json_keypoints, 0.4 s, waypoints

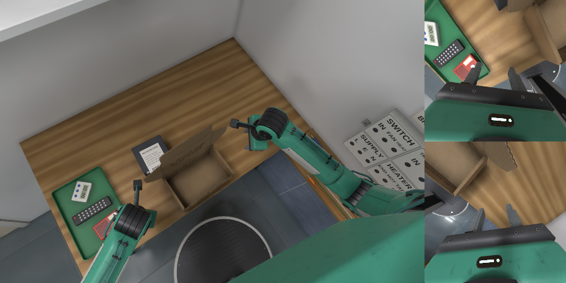R 454 -201 1011, 18 4 -98, 91 -38 16, 50. L 380 237 957, 21 3 -98, -56 -82 -15, 62. Camera 241 116 1839, 29 -22 -93, -42 -90 8
{"right": {"points": [431.9, -205.1, 1129.1, 422.1, -187.6, 1005.8, 485.8, -214.1, 1016.7]}, "left": {"points": [354.1, 232.5, 1074.4, 356.9, 203.0, 951.0, 402.7, 270.3, 963.5]}}

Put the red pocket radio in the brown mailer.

{"right": {"points": [431.6, -204.7, 1129.5, 421.9, -187.1, 1006.1, 485.6, -213.9, 1017.2]}, "left": {"points": [387.6, 322.4, 1066.3, 355.2, 299.9, 943.6, 436.9, 346.7, 949.7]}}
